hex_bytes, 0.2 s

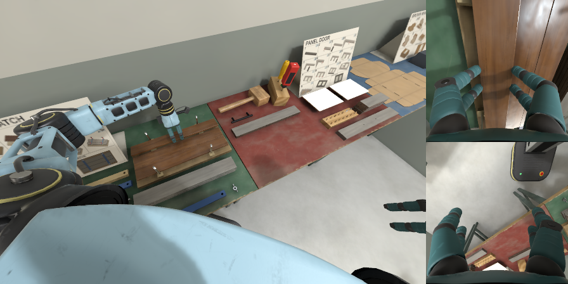R 439 327 6, 0 100 0, -96 0 27, 112, tips 19 -66 131, 19 66 131, -19 66 131, -19 -66 131. L -175 555 386, 7 98 -16, 41 -18 -90, 48, tips 19 31 130, 19 -34 131, -19 -34 131, -19 31 131. Base. Head 16 58. Camera 618, 0 85 53, 100 0 0

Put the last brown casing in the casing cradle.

8008008008008008000008008008008008008008008008008008008008057EB8427DC7FA80DB228008F085980068E8B38006848BE8009718CD800800800800800
